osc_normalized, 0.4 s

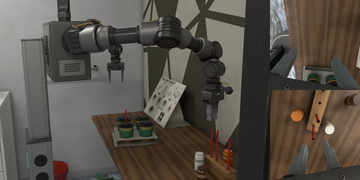R 586 -492 236, -1 0 -100, -91 -41 1, 30. L 415 330 284, 0 0 -100, 93 -36 0, 70. Base. Camera -184 -1546 614, 36 91 -20, 93 -37 -1

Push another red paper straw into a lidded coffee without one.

[0.006, -0.003, -0.036, 0.005, -0.004, 0.000, 0.45, 0.000, 0.000, 0.000, 0.000, 0.000, 0.000, -0.27, 0.000, 0.000, 0.000]
